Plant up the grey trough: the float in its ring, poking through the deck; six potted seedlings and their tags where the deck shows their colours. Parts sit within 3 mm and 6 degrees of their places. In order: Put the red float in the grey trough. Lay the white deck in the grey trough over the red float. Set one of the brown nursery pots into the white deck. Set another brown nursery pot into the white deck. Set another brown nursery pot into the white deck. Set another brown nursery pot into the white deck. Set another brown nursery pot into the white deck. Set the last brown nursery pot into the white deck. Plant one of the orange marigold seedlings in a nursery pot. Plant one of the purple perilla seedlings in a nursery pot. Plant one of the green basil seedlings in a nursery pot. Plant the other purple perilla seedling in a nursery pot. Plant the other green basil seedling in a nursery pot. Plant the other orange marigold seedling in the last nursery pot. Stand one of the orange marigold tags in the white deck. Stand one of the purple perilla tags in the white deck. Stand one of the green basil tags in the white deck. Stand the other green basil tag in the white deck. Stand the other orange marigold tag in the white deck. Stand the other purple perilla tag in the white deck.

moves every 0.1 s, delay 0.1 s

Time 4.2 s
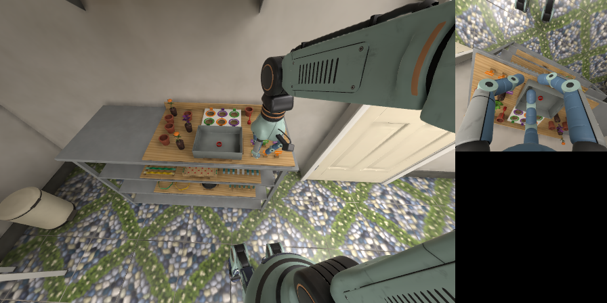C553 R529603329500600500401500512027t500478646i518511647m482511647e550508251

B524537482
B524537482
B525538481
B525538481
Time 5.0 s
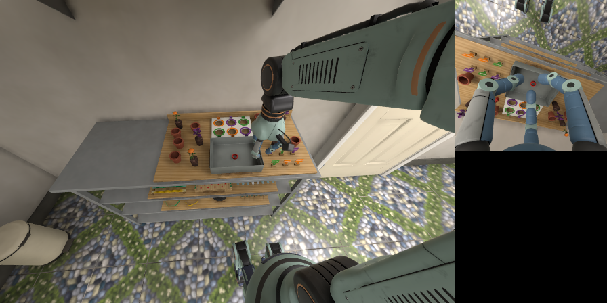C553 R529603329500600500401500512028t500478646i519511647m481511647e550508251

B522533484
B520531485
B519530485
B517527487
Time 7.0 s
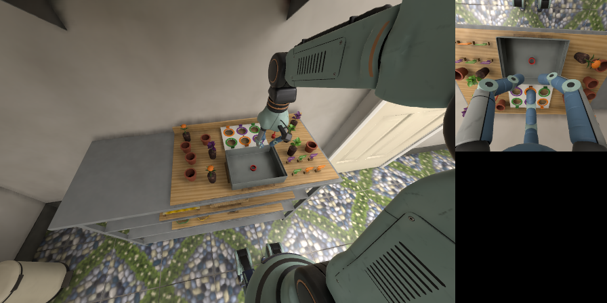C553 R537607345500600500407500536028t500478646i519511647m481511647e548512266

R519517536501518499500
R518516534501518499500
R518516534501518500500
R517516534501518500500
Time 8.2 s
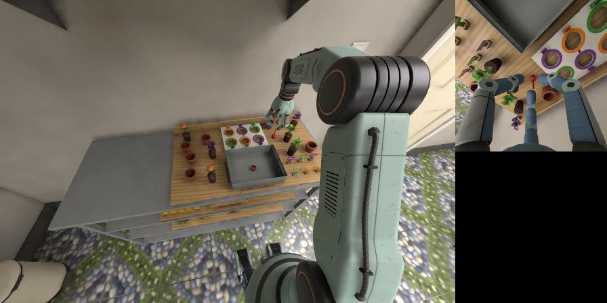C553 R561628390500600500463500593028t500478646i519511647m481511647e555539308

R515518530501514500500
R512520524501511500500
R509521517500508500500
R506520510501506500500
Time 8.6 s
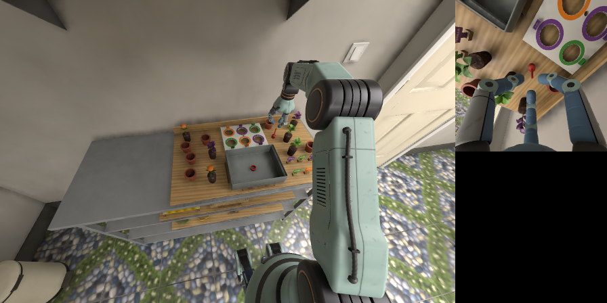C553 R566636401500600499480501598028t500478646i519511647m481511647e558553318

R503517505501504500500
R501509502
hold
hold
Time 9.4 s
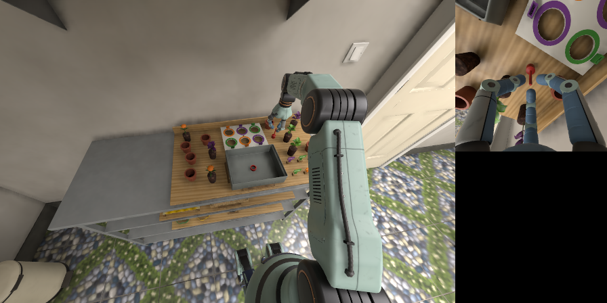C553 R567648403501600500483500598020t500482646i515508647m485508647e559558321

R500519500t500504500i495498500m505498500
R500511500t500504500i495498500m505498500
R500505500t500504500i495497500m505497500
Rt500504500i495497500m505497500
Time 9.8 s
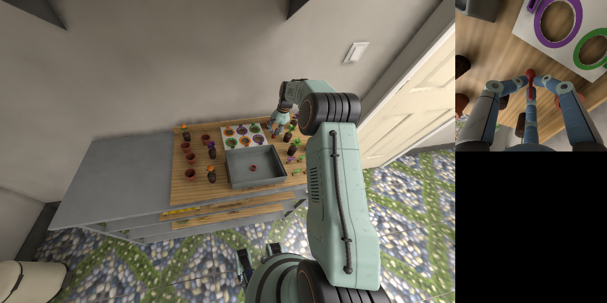C553 R567654403501600500483500598009t500487646i510506647m490506647e559560322

Rt500504501i495497500m505497500
Rt500504500i495497499m505497499
Rt500502498i496497497m503498497
Rt500505496i492495494m507496495
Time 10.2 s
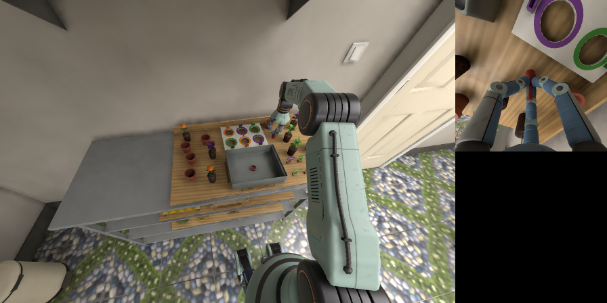C553 R567654403501600500483500598003t500489647i507505648m493504647e559560322

Rt500509494i488492491m511493492
Rt500507496i491494494m508495495
Ri492494495
hold
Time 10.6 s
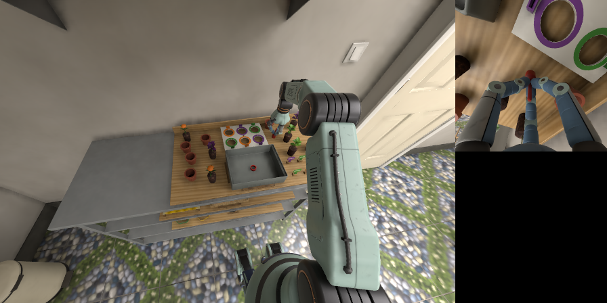C553 R567654403501600500483500598001t500489646i506505646m494503646e559560322

R500498500m507496496
R500490499
R498480497
R495471492i493493496
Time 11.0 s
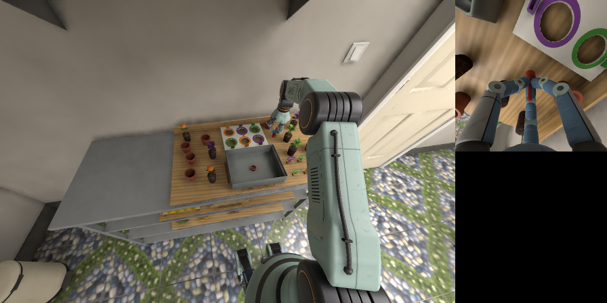C553 R567650402501600500483500598001t500489646i506505646m494503646e558558321

R490467485
R482469474
R475475464499501501500t500508496i492493494m508496495
R472484458
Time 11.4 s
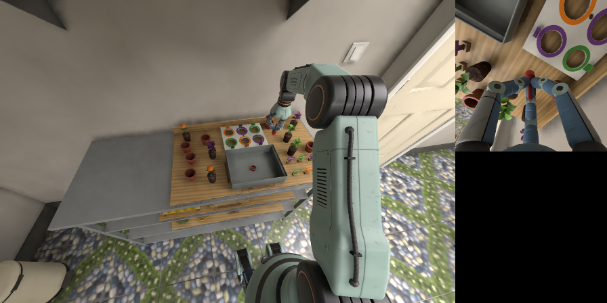C553 R560637391500600500483500599001t500489646i506504646m494503646e555542311

R471492455t500509496i491492493m509496495
R470497454498500500500t500510495i490491493m510495494
R469499454498500501500i490490492m511495493
R470501455
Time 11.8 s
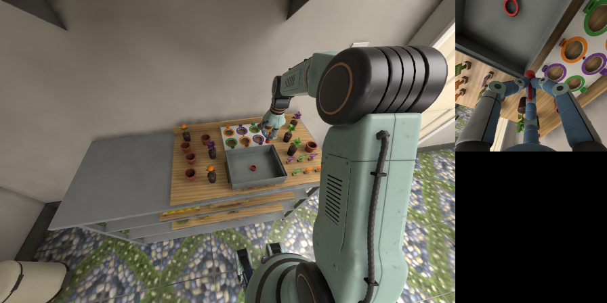C553 R547635372500600500483500599000t500489646i506504646m494503645e549529297

R470502455
R473506460498500500500t500511494m510495494
R477511465
R483517474t500509496i492491494m508496496
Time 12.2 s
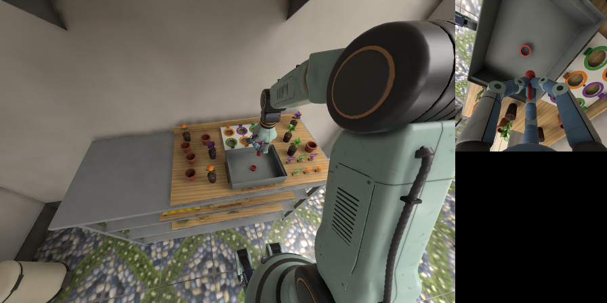C553 R535638354500600499483501599000t500489646i506504646m494503645e545522288

R489520483499500501500t500508496i493492495m506496497
R494520490t500507496i494492495m506497497
R497517495t500508496
R499509499
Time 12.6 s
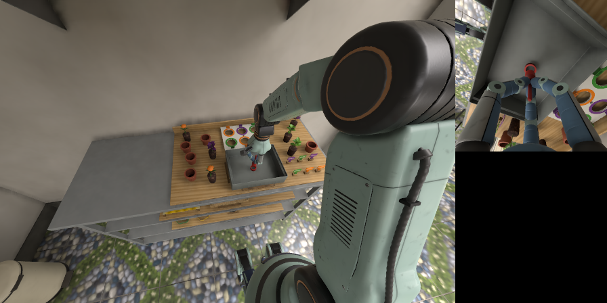C553 R532646348499600498483502599001t500489646i506504646m494503646e543523289

hold
R500500500
hold
R500501500
R500504500502501499500
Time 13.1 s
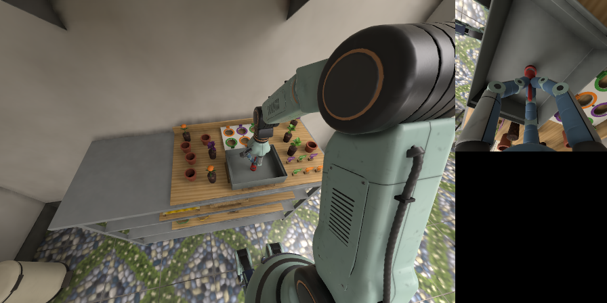C553 R532647348499600498483502599001t500489646i507504646m494503646e543523290

R501508500503500498500
R501508499
R500508500
R500508501
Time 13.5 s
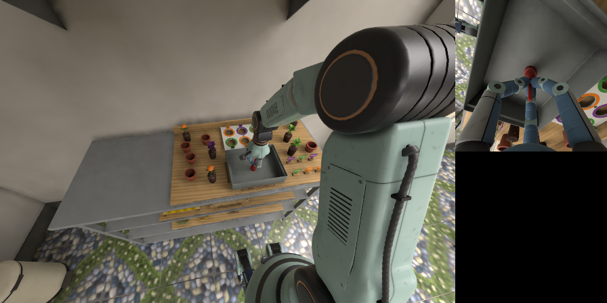C553 R532650348500600500483500599001t500489646i507504646m494503646e543524291

R500508500
R500506499
R500504500
R500503500
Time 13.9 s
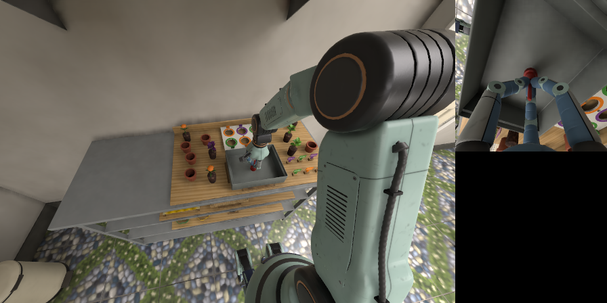C553 R532653348500600500483500599001t500489646i507504646m494503646e543525292

R500501500
hold
hold
Rt500496499i503502500m497502500
hold
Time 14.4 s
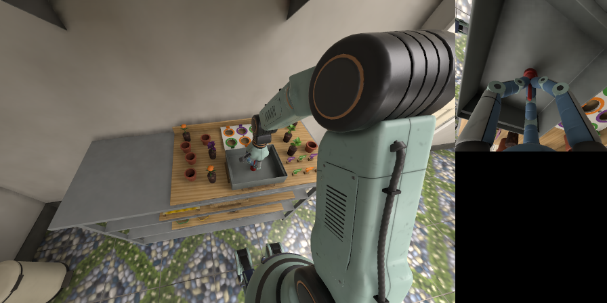C553 R532653348500600500483500599001t500489646i507504646m494503646e542526293

Rt500494501i503502500
Rt500491502i507504503m493504503
Rt500490503i507504503m493504503
Rt500491502i507504503m493504503
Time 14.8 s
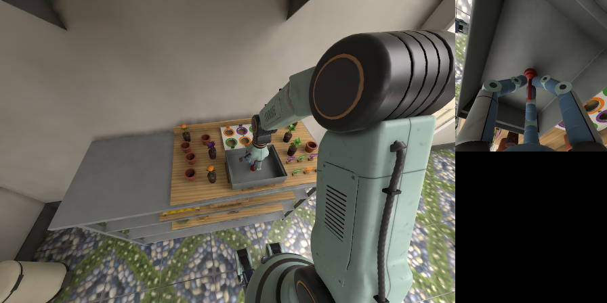C553 R532653348500600500483500599015t500480647i512507647m489506647e542525293

Rt500491502i507504503m493504503
Rt500492501i507504502m493504502
Rt500492500i507504502m493504502
Rt500493500i508504502m493504502
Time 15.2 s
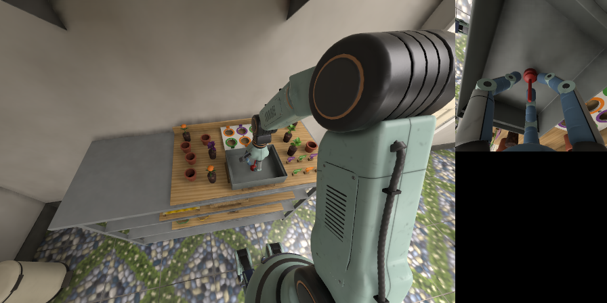C553 R532653348500600500483500599035t500469649i520512651m481511650e542525293

Rt500492500i508504502m493504502
Rt500491501i508504502m493504502
R500499500t500491500i508505501m492504501
R500492500t500492500i508505501m492505501
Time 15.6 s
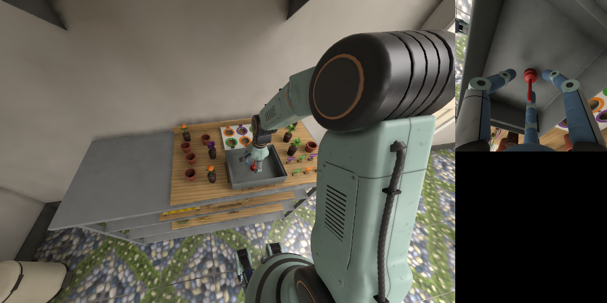C553 R532653348500600500483500599054t500459649i529516653m473516653e543525292

R500483500t500493499i508505501m492505501
R500474501t500493499i508505500m492505500
R499468504t500493499i508505500m492505500
R496473519t500492499i508505500m492504500
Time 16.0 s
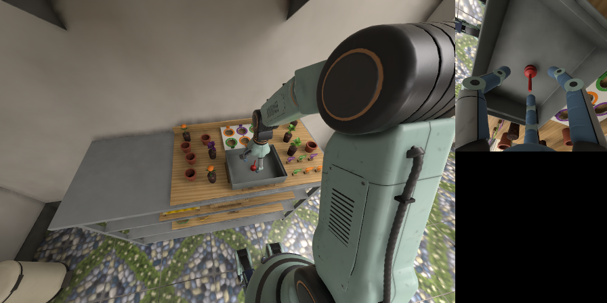C553 R532645349500600501483499599075t500450648i538522654m464521653e544521287

R494483535t500492499i508504500m492504500
R493496545t500493499i507504500m492504500
R492505549i506503499m492505499
R492509551i505503499m493505499
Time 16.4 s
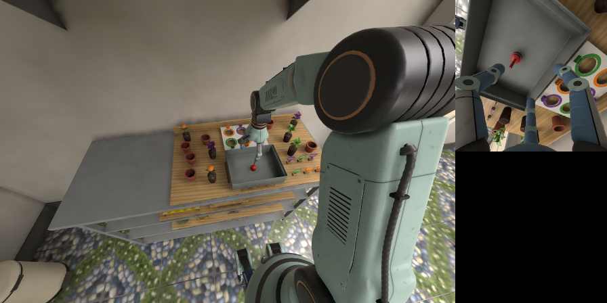C553 R529639364501600500483500599095t500441647i547527654m454526653e542529297

R492510550i504503499m494504499
R492510550501500501500i505503499m494504499
R492510549i505503499m494503499
R493511545i505503499m495503499
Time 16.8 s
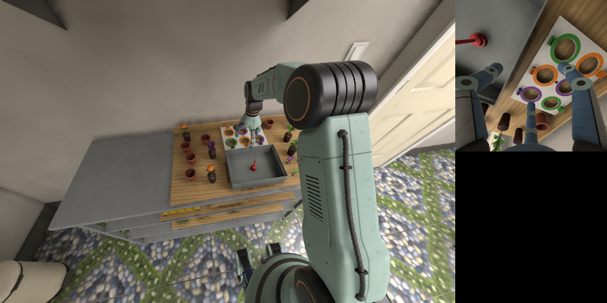C553 R526642386500600500483500599105t500440647i552530653m447531652e539545312

R494512540i504502499m495503499
R495514532i504502498m496502498
R496517523m496502498
R498518514i504502498m496502498
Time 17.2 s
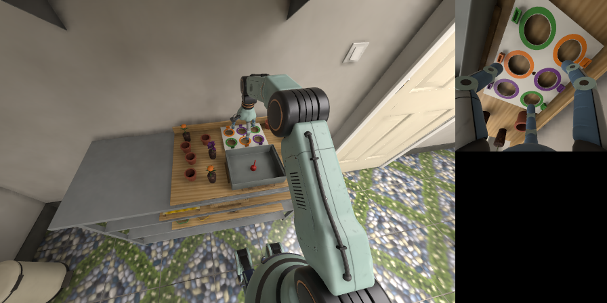C553 R523648402500600500483500599113t500440647i557533651m442534651e538562322

R499517507i505503498m495503498
R500510503i506503498m495503498
R500502501500500500500i506503498m495503498
Rt500501500i506503498m495503498
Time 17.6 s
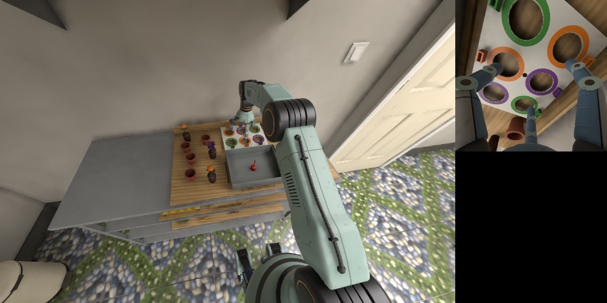C553 R523654405500600500483500599121t500440647i563536649m436537649e537566324

Ri504503498
R500502500t500502500
R501506500t500502499
R501511499
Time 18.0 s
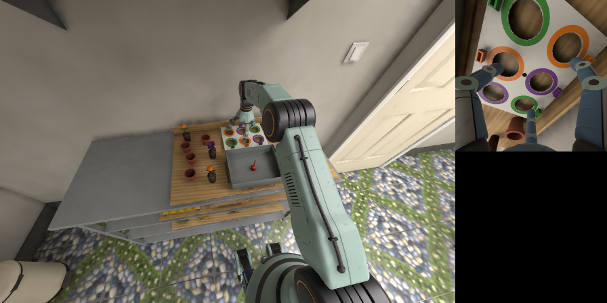C553 R523654405500600500483500599127t500442647i567539647m433539647e537567324

R501513500t500501499
R500514500t500502500
R500511500t500502500
R500508500
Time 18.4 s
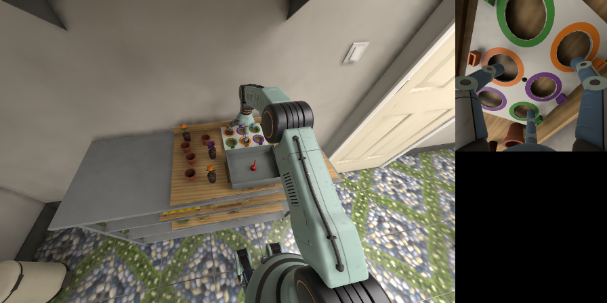C553 R523660405500600500483500599126t500444646i567539647m432539647e537569325

R500504500
hold
hold
R500500502t500489501i501500500
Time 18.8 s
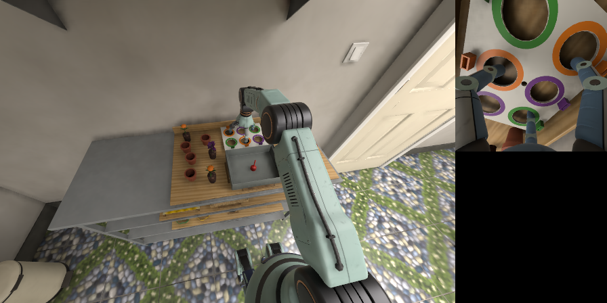C553 R523661405500600500483500599125t500445646i567539647m432539647e537570325

R500500503t500476501i502501500m498501500
hold
hold
R500499500t500492499i501501500
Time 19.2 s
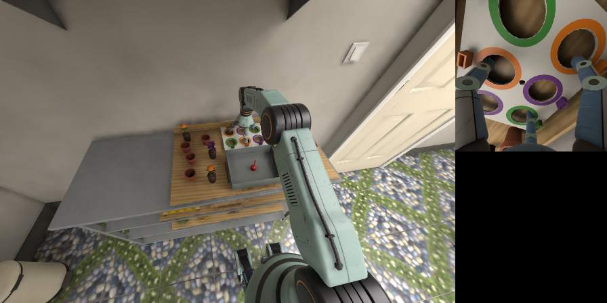C553 R523661406500600500483500599139t500425648i569538647m431538647e537571325

R500497500t500492497i501502499m499502499
R500493500t500491497i502503499m499503499
R500490500i502505499m499504499
R500489500t500490497m499505499
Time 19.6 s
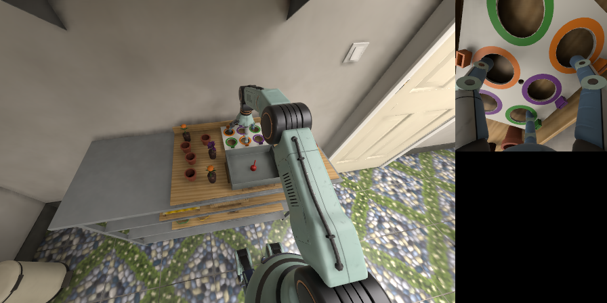C553 R523659406500600500483500599139t500424648i569537648m431537647e537569325

R500489500t500490496i502506498m499506498
R500493500t500489495i502507497
Rt500488495m498507498
Rt500487495i502508497
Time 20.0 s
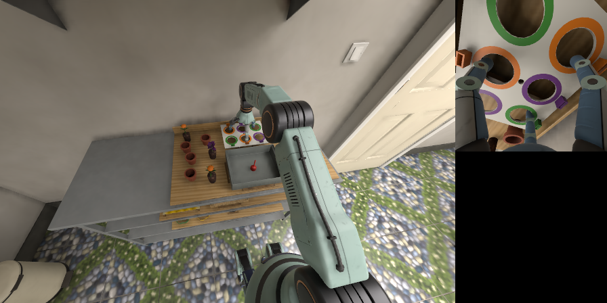C553 R523656406500600500483500599139t500424648i569537647m431537647e537568325

Rt500486495i502509498m498508498
R500498499t500485494m498509497
R500490498t500484494i503510498
R500481495i503511497m497510497
R502476487
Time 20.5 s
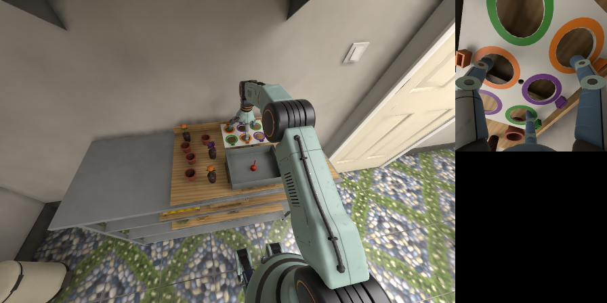C553 R523652405500600500483500599139t500424648i569537648m431537647e538565323

R504474477t500484493i503512496m497511497
R506476465m497511497
R507481456t500483493i504512496m497512497
R508486451i504512496
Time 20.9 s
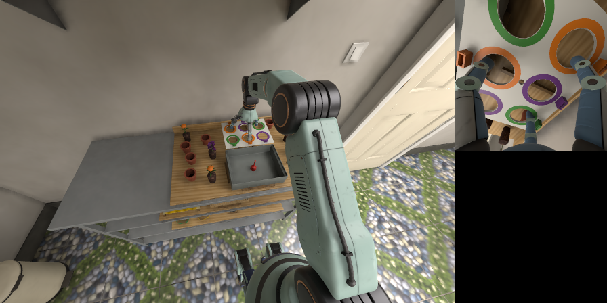C553 R525642391500600501483499599139t500425648i569538647m431538647e539545312

R509489450i504513495m497512496
R509490450
R508490451t500482492i504513495m497512496
R507492455t500481492m497512496
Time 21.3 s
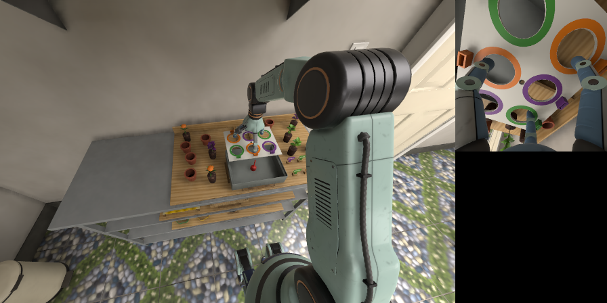C553 R529638369500600501483499599139t500426648i569539647m431539647e542529297

R507495460i505513495
R506502468i505513495m497512496
R504509476
R502513486m497512495
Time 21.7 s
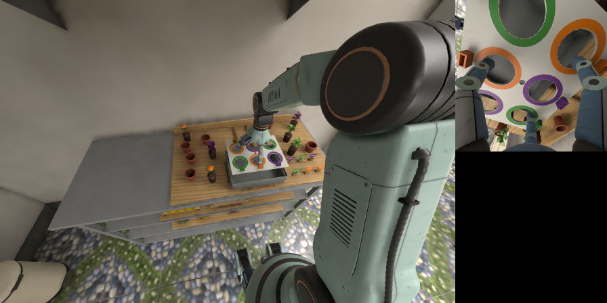C553 R531639354500600501483499599139t500426648i569539647m431540647e544522288

R501513493i505514495
R501508498m496513495
Rt500480492
hold
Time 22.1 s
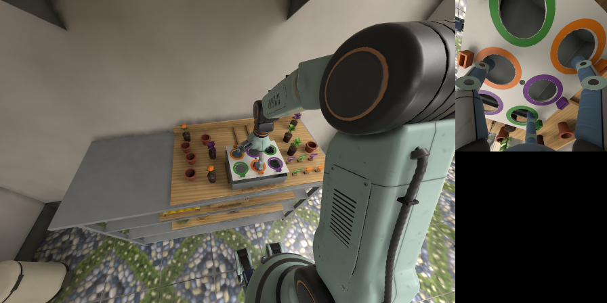C553 R532643352500600500483500599139t500427648i569540647m431540647e544523289

Ri506514494
R499500500
R500502500499500501500
R500505500
R500507500499500500500m495513496
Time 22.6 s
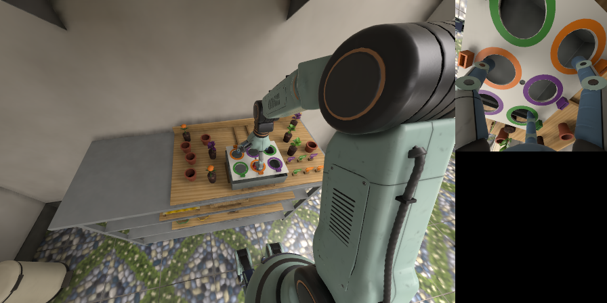C553 R532644353499600499483501599139t500427648i569540647m431540647e544523290

R500507500t500479491m495513495
R500508500
R500508500i506515494
hold
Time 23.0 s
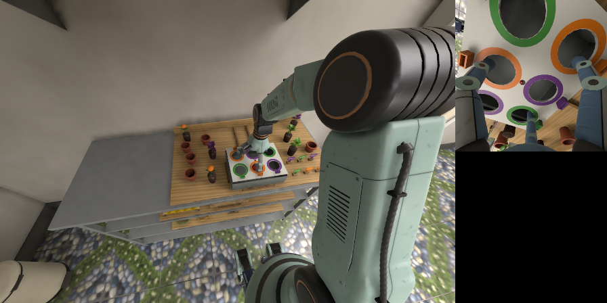C553 R532647353499600499483501599139t500427648i569540647m431540647e543525292

R500501500i506515493
Rt500478492m494513495
hold
hold
R500501499i507514494
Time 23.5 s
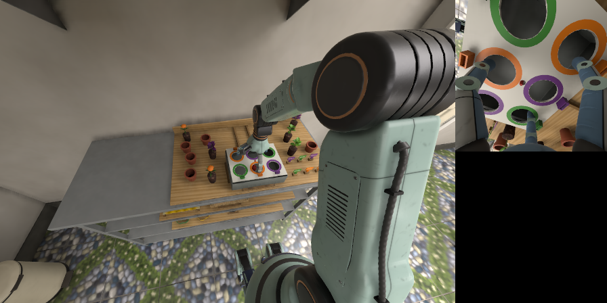C553 R532648353499600499483501599139t500428648i569540646m430541647e543525292

R501503499500499499500m495512494
R501506499
R500507500i507514494
R500506500
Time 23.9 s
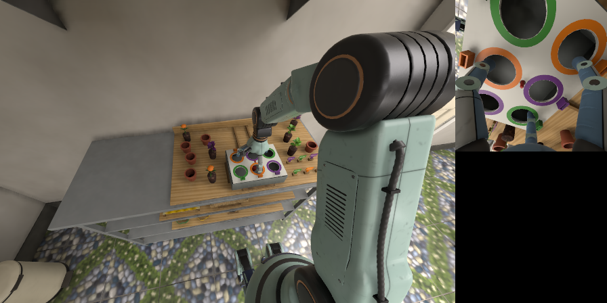C553 R532650352500600499482501598140t500428648i569540647m430541646e543526293

R500505500
R500504500i508514493
R500502500m495511495
R500501500t500477491
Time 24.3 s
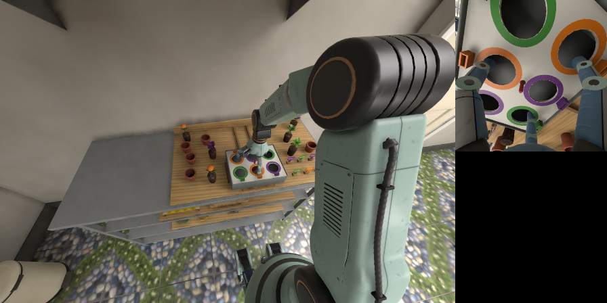C553 R532652352500600499482501598140t500428648i569540647m430541646e543527294

hold
Rm495511496
hold
Rt500490496i500505498m503503499
Rt500497498i497500499m504499500
Rt500499498i496498500m504498500
Rt500499499i495497500m505497500
Rt500507502i487492504m513492504
Rt500518503i474485504m526485504
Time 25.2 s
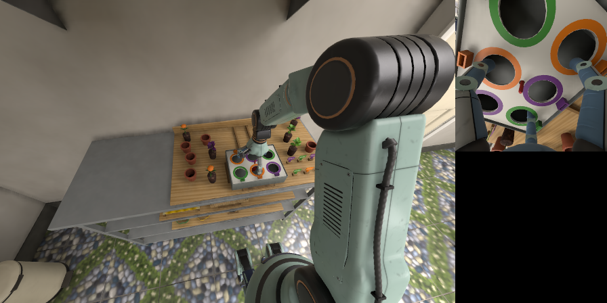C553 R532652352500600499482501598128t500428647i563536647m437536647e543527295

Rt500521502i472484503m528484503
Rt500511500i481490501m518490501
Rt500484497i507507497m492508497
Ri508509496m490510496
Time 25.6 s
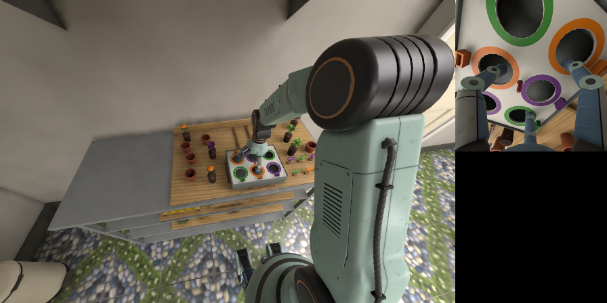C553 R532652352500600499482501598109t500443649i558530649m443530649e543527295

Ri508510497m490511496
Ri505505498m495504498
Ri500500501m500499500
Ri498498501m502498501
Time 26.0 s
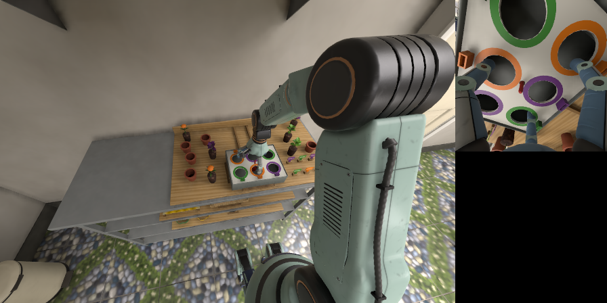C553 R532652352500600499482501598134t500427647i565539646m434538646e543527295

R500499500
R500496500
R500492500
R500488500i500499500
